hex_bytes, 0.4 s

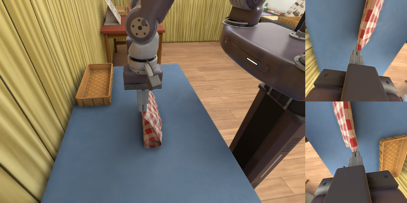R -40 307 587, 0 100 0, -99 0 -12, 2. L -22 309 363, -1 100 0, 99 1 12, 1. Base. Camera 509, 2 63 78, 100 -3 0

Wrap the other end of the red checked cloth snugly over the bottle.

803B30B08800800800FFF8134CDB23800800800F71800800800
